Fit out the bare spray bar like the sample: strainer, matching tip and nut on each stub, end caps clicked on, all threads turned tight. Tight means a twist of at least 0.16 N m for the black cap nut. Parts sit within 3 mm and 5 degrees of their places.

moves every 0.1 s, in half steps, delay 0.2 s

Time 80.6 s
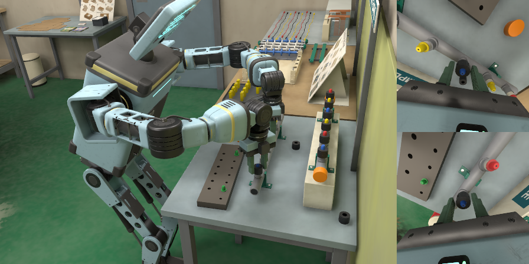C530 R536690512501600500577499564039e469631475 L558690572500600499479501598039e537634646

R500500500498388501500 L500500500500388500500e499494498
R500502500500390500500 L498502501500388500500
R500500500500390500500 L500500500500388500500e499492498
R500500500500390500500 L500500500500388500500
R500500500500390500500 L500498500500388500500
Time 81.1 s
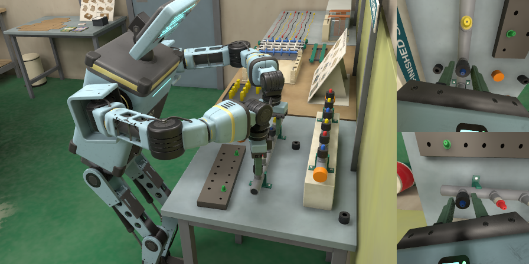C530 R536690512501600500484501599039e469632475 L558690572501600499404501529039e537633646

R500500500500388500500 L500500500498388501500e500494500
R500500500498388501500 L501500502500386500500
R500500500498388501500e503498503 L501500502500388500500
R500502500499388503500 L500502500500388500500
R500500500501390502500 L500500500498388501500e500492500
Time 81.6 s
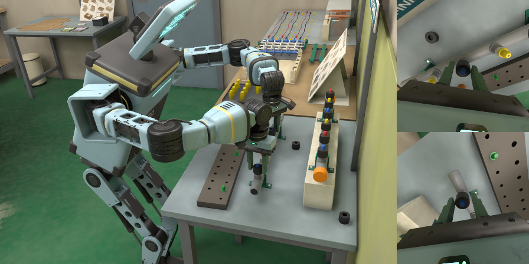C530 R536690512501600499406501535039e469633475 L558690572501600500428500431039e537631646

R500502500501390502500 L500502500498388501500
R500498500500390500500 L500498500500388500500
R500498500500390500500e499498498 L500498500500388500500e497492499
R500502500500390500500 L500500500500388500500
R500500500500388500500 L500500500500388500500
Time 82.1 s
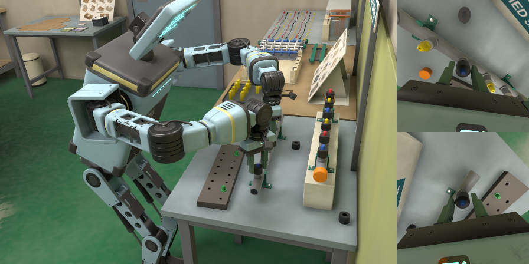C530 R536690512501600499422500437039e469634475 L558690572500600500525500403039e537630646

R500500500498388501500 L500502500500388500500e499494498
R500500500498390501500 L500500500500388500500
R500500500500394500500 L500498500500392500500e498490501
R500500500500422500500 L500500500500422500500
R500500500500458500483 L500500500499456498484
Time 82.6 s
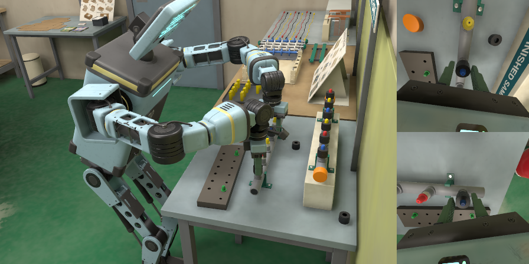C530 R536690512501600499516499401039e469635474 L558690572500600500596500474039e536628645

R500502500500492500500 L500502500499490498500
R500500500500522500500 L500500500500522500500
R501500502500562500500e503492503 L500500500500564500500
R501500502500598500500 L500500500500598500500
R500500500500612500500 L500500500500612500492e501504502
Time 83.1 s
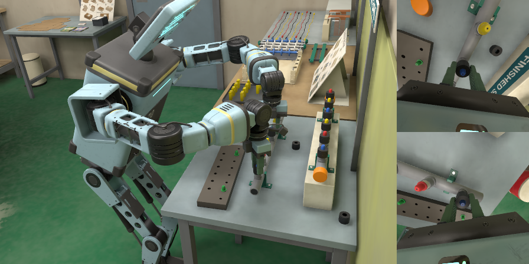C530 R536690512501600499511499401029e469634474 L558690572501600499595499470030e536629646

R500500500500616500500 L500500500500616500500
R500500500500616500500 L500500500502616499500
R500500500501614497500e500494500 L500500500502616499500e500502500
R499500498499616498500 L500500500502616499500
R499500498500616500500 L500500500502614499500
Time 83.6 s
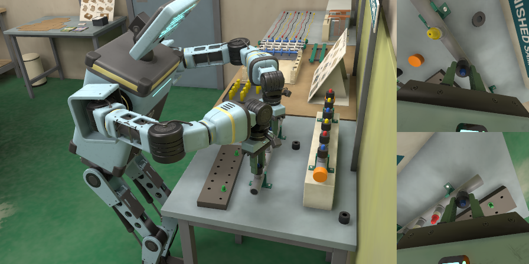C530 R536690512501600499417500444029e469633475 L558690572501600499517499402030e537630646

R499500498501616497500 L500500500502616499500e500504500
R499500498499616498500 L500500500502616499500
R497500499499616498500e497492499 L500500500502614499500
R497500499499616498500 L500500500502616499500
R497500499499616498500 L500500500501616497500e500500500
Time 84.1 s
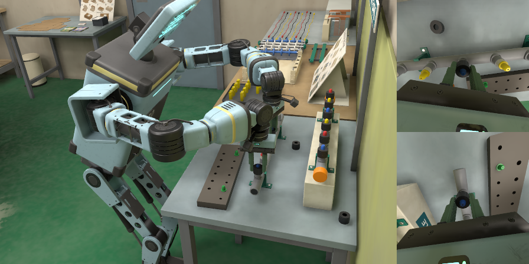C530 R537690512500600500412500548029e469633475 L558691572500600499421499439030e537632646

R497500499499614498500 L500500500501616497500
R496500499499614498500 L500500500501614497500
R496500499500616500500e497492499 L500500500501616497500e500502500
R496500499500616500500 L500500500499616498500
R496500501500616500500 L500500500499616498500e500500500
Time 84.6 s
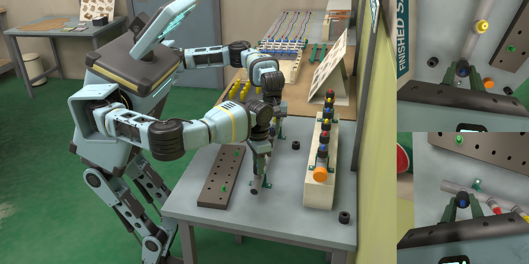C530 R537690512501600500501500600029e469632475 L558691572500600499409500542030e537633646

R496500501500616500500 L500500500499616498500
R496500501502616499504 L500500500499616498500
R496500501501616497500 L500500500499616498500e501502502
R497500503501616497500 L500500500499616498500
R497500503501614497500e500492500 L500500500500614500500
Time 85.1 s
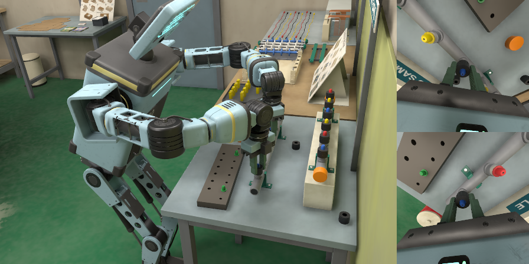C530 R537690512501600499590500544029e469630475 L558691572500600499496501600030e537634646

R499500503501614497500 L500500500500616500500
R499500503501614497500 L500500500500616500500e500500500
R499500503501608497500 L500500500500608500500
R499500503501568497500 L500500500500568500500
R501500502499524498500 L500500500500524500500
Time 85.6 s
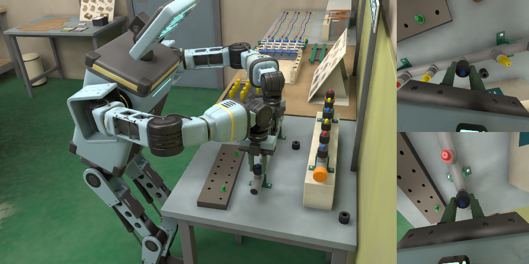C530 R536690512501600499582499443029e469629475 L558691572500600499586500551030e537635646

hold
hold
R501500502500484500510 L500500500500484500510
R501500502500464500500e501492502 L500500500500464500509
R501500502499430498500 L500500500500432500500e499494503
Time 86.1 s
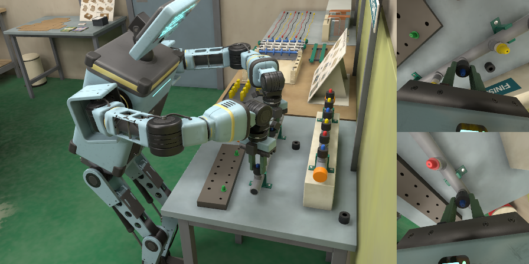C530 R536690512501600500578499437033e469629475 L558691572500600499589500546030e537636646

R500500500499402498500 L500500500500404500500
R499500498498390501500 L499500498500390500500
R499500498498388501500 L499500498500388500500e499494503
R500500500500388500500 L500500500500388500500
R500500500500388500500 L501498502499388498500
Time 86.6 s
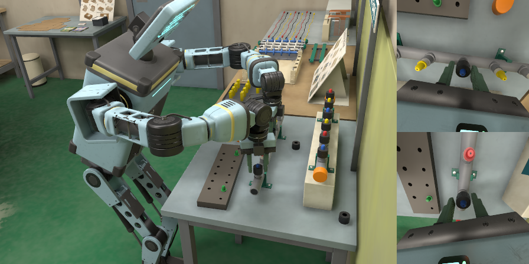C530 R536690512501600500598499520039e469629475 L558691571500600499523501597039e537635646

R500500500498388501500 L500500500500388500500e500496500
R500500500498388501500 L500500500498388501500
R500500500500388500500 L500500500500388500500e499494503
R500500500500388500500 L500500500500386500500
R500500500498386501500 L499500498500386500500e499494498
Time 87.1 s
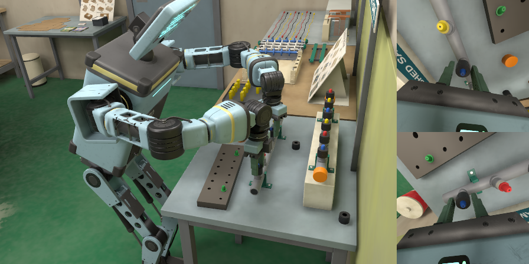C530 R536690512501600500531500595039e469632475 L558691572501600499426501567039e537634646

R500500500499388503500 L500502500500388500500
R500500500501388502500e503498503 L501500502500388500500
R500500500500388500500 L500498500498390501500
R500500500500386500500 L500500500498388501500e500492500
R500502500500388500500 L500502500500386500500
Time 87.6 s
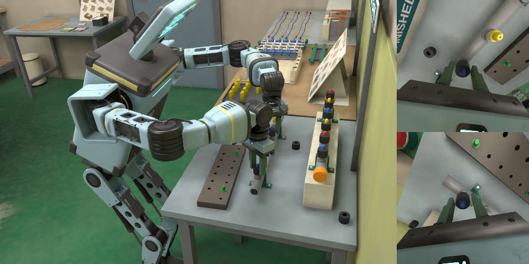C530 R536690512500600500432501573039e469632475 L558690572501600499405501468039e537632646

R500500500500388500500 L500498500500388500500
R500498500498388501500 L500498500500388500500e498492501
R500500500498388501500 L501502502500386500500
R500500500500388500500 L500500500500388500500
R500502500501386502500e500498500 L500502500498388501500e500494500
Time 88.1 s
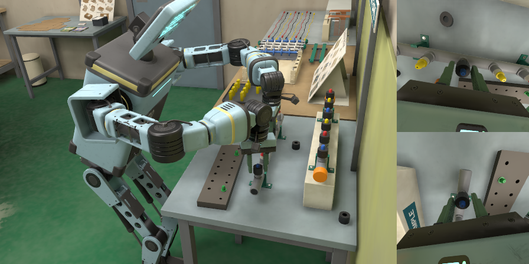C530 R536690512501600499403501476039e469634475 L558691572501600500482500402039e537631646

R500500500498388501500 L500500500498388501500
R500500500498388501500 L500498500500388500500
R500500500501388502500 L500500500500388500500e499494498
R500500500501390502500 L500500500500388500500
R500500500500394500500 L500500500500394500500e498490501
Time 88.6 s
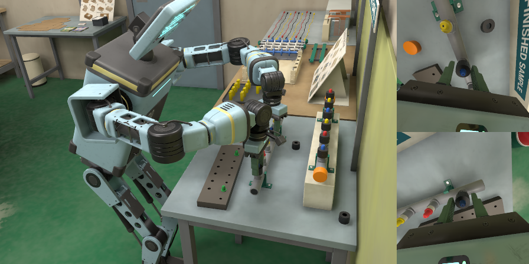C530 R536690512501600499474500403039e469634475 L558691572500600500577500437039e537630645

R500500500500420500500 L500500500499422498500
R500500500500456500484 L500500500499456498484
R500500500500490500500 L500500500500490500500
R500500500500522500500 L500498500500522500500
R500500500500564500500 L500500500500564500500
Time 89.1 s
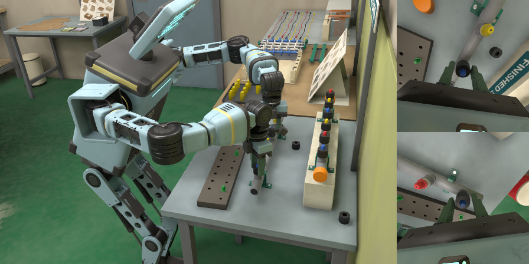C530 R536690512501600500532499405030e469635474 L558691572501600500599499490031e536628645

R500500500499598498500e501492502 L500500500500598500500e502502499
R500500500499612498493 L500500500500612500492
R500500500500614500500 L500500500500614500500
R500500500500616500500 L500500500502616499500e501508502
R499500498500616500500 L500500500502616499500
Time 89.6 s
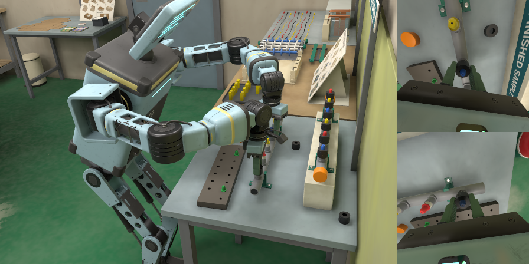C530 R536690512501600499449500414029e469634475 L558691572501600499557499418030e537630646

R499500498502616499500e500494500 L500500500502616499500e501502496
R499500498501616497500 L500500500502614499500
R499500498499616498500 L500500500502616499500
R499500498499616498500 L500500500502616499500e500504500
R497500499499616498500 L500500500502616499500
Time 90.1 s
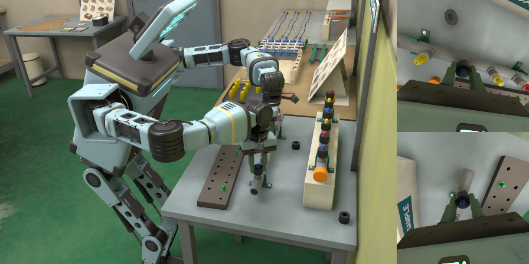C530 R537690512500600499400500506029e469633475 L558691572500600499453499412030e537632646

R497500499499616498500e497492499 L500500500502616499500
R497500499500614500500 L500500500501614497500
R497500499500616500500 L500500500501616497500e500500500
R497500499499618498500 L500500500501618497500
R496500499499616498500 L500500500501616497500
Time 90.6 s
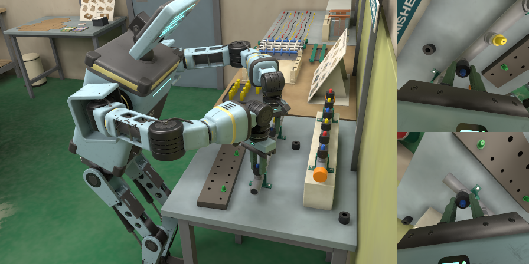C530 R537691512500600500460500591029e469632475 L558691572500600499400500501030e537633646

R496500499502614499500e497490499 L500500500501614497500e500500500
R496500499502614499500 L500500500499614498500
R496500501502616499500 L500500500499616498500
R496500501502616499500 L500500500499616498500e501500502
R496500501502614499500 L500500500499614498500
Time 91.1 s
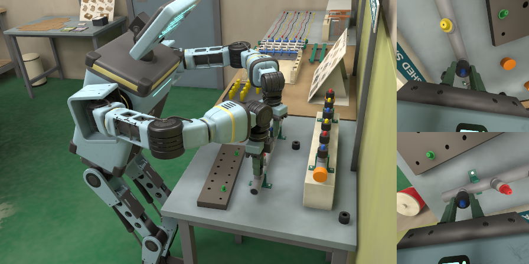C530 R537691512501600499563500578029e469631475 L558691572500600499455501589030e537635646

R496500501501616497500 L500500500499616498500
R498500501501616497500e497490499 L500500500500616500500e499502503
R499500503501616497500 L500500500500616500500
R499500503501616497500 L500500500500616500500
R499500503501608497500 L500500500500608500500e500500500
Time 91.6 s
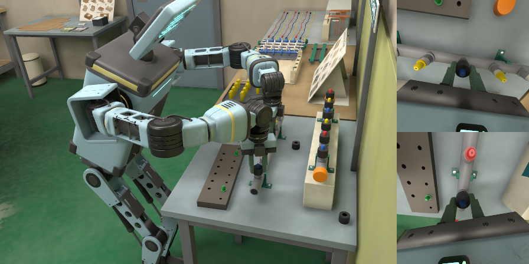C530 R536691512501600499598499480029e469629475 L558691572500600499558500581030e537635646

R499500503499566498500 L500500500500568500500
R500498500499524498500
hold
L500500500500500500500
hold
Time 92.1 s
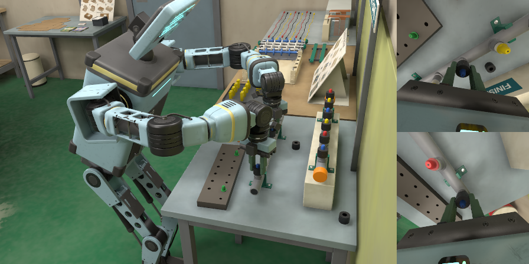C530 R536691512501600500575499434029e469629475 L558691572500600499591500541030e537635646

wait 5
R501496502499484498510 L500500500500484500510
R501496502499464498500 L500500500500464500509
R500498500499432498500 L500500500500434500500
R497502499498404501500 L499500498500406500500e499494503
R500502500498394501500 L499500498500396500500
R500500500498390501500e500500500 L500498500500392500500
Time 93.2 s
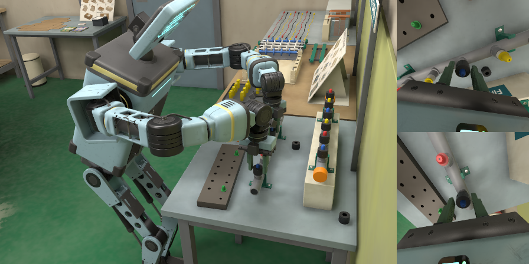C530 R536690512501600500594499467039e469630475 L558691572500600499569500572039e537635646

R500500500500390500500 L501500502500392500500
R500500500500390500500 L500500500500392500500e499492503
R500500500498390501500 L500500500500392500500
R500500500498390501500 L500498500500392500500
R500502500501390502500 L500502500500392500500e500498500
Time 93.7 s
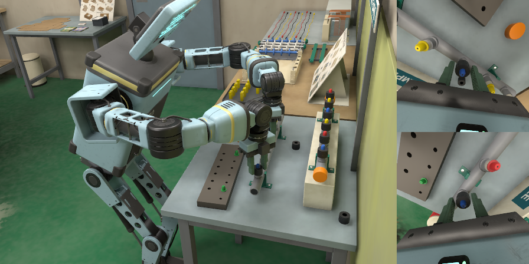C530 R536690512501600500576499565039e469631475 L558691572500600499475501597039e537634646

R500500500501390502500 L500500500500392500500
R500500500500390500500e500498500 L500500500500392500500
R500500500500390500500 L500500500500392500500
R500500500500388500500 L500500500500390500500e498490501
R500500500500390500500 L500500500500392500500
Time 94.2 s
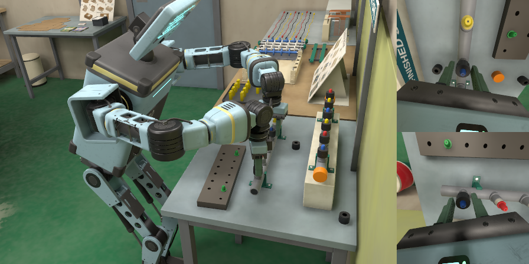C530 R536690512501600500483500598039e469632475 L558691572501600499404501529039e537634646

R500500500500390500500 L500498500499392498500
R500502500498390501500 L500500500498392501500e499496504
R500500500498390501500 L500500500498392501500
R500498500500390500500 L500500500500392500500
R500500500500390500500 L498502501500392500500e499492498
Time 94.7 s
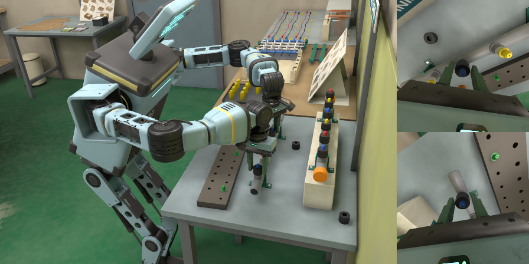C530 R536690512501600499406501534039e469633475 L558691572501600499426500433039e537632646

R500500500500396500500 L500500500500398500500
R500500500498422501500 L500498500500424500500
R500500500498456501483 L500500500500456500483
R500500500501490502500 L500500500500490500500
R500500500500520500500 L500500500500522500500
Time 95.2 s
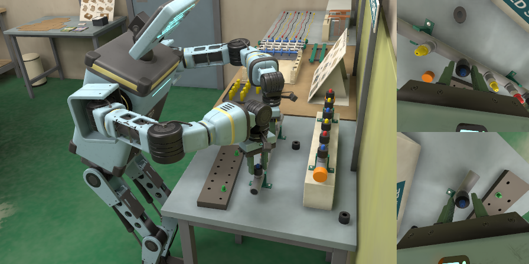C530 R536690512501600499414500450039e469634475 L558691572501600500502500400038e537631646

R497502499500560500500e500492500 L500500500500558500500
R497502499502592499500 L500500500500588500500
R497502499502604499491 L500500500500602500500e501502502
R497502499500608500500 L500500500500602500500
R497502499500608500500 L500500500500602500500
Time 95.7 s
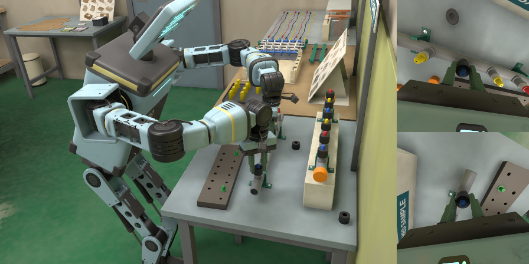C530 R537690512501600499400501494030e469633475 L558691572501600500457500409030e537632646

R497502499502608499500 L500500500500604500500e501504502
R497502499502608499500 L500500500502604499500
R497502499500608500500e497492499 L500500500502602499500e499500498
R497502499500608500500 L500500500502604499500
R497502499500608500500 L500500500500604500500
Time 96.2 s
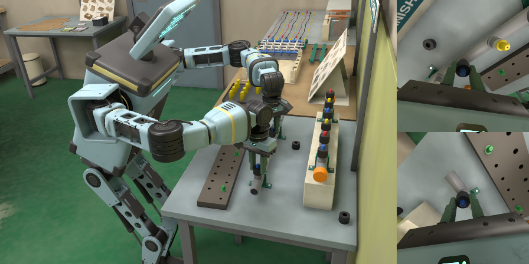C530 R537690512501600500441500581030e469633475 L558691572501600499401501484030e537633646

R498502501499608498500 L500500500500602500500e501502497
R500500500499608498500 L500500500502602499500
R500500500500610500500e501490502 L500500500502604499500
R500500500500606500500 L499500498500602500500
R501500497500598500500 L500500500500592500500
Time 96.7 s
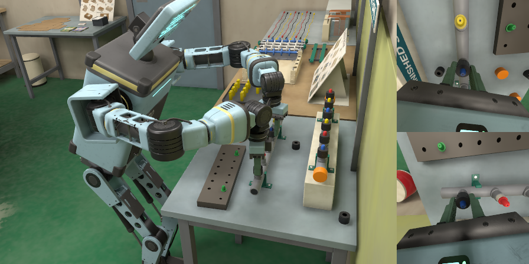C530 R536691512501600500536500593030e469631475 L558691572501600499431501573030e537634646

R501500497500588500500 L500500500500582500500e500498500
R499500498500576500500 L500500500502574499500
R499500498499570498500 L498500501502570499500
R499500498499564498500 L497500499500564500500
R499500498502560499500 L500500500500558500500
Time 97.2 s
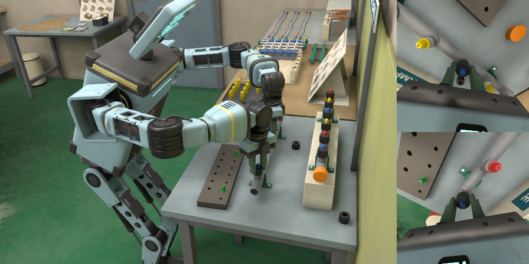C530 R536691512501600499592500539030e469631475 L558691572500600499503501600031e537635646

R497500499502552499500 L500500500500552500500e499498504
R497500499502544499500 L500500500500544500500
R497500499500528500500 L498500501500528500500
hold
hold
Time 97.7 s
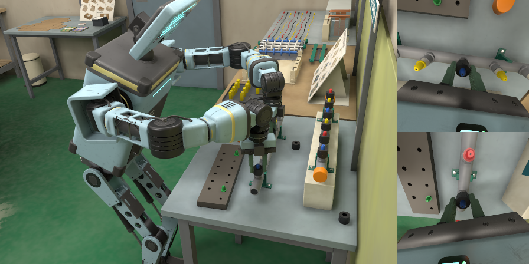C530 R537691512501600500600499493030e469630475 L558691572500600499547501588031e537635646

R497500499500502500516 L498500501500502500516
hold
L500500500
R501500502
R503496501 L500496500
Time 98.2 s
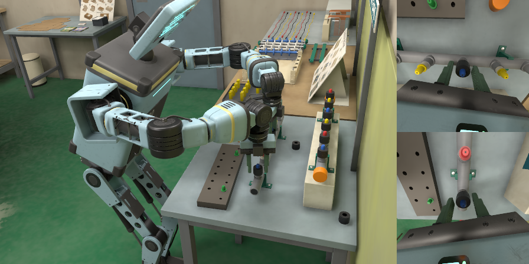C530 R536691512501600499600499491046e469630475 L558691572500600499549501587046e537635646

R500474500 L500474500
R500450500e496472501 L500448500
R500430500e497460505 L500430500
R500426500 L500428500
R500438500 L500440500
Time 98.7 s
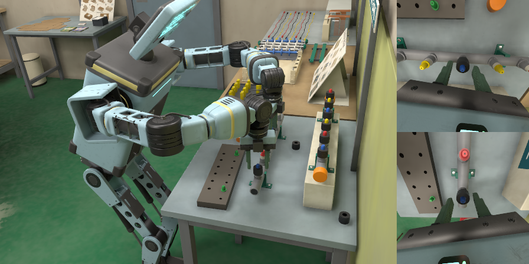C530 R536683512501600499600499490046e468625475 L558684572500600499549501587046e537631646

R500460500 L500460500e496474495
R500480500 L500480500
hold
L500502500
hold
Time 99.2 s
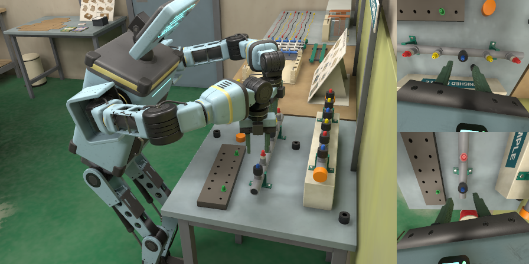C530 R536671512501600499600499491046e468620476 L558672572500600499549501587046e536625646

hold
hold
hold
R500502500
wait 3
B502501504
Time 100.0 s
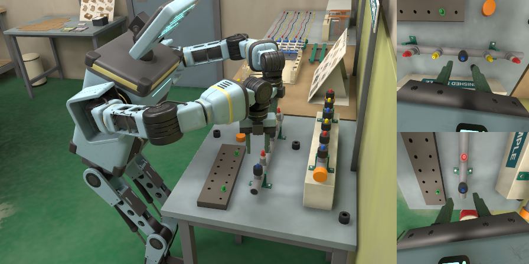C530 R536671512501600499600499491046e468621476 L558672572500600499549501587046e536625645

B506503517
B512506534
R505502503 B518509550
B522511559
B524512563
B522511560
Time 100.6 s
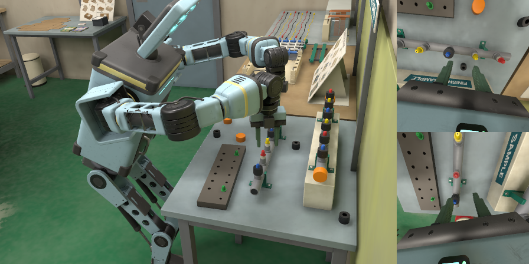C530 R552671527501600500600499502046e493621486 L567672589501600499539500592046e536625663

B519509552
B514507538
B508504521
hold
hold
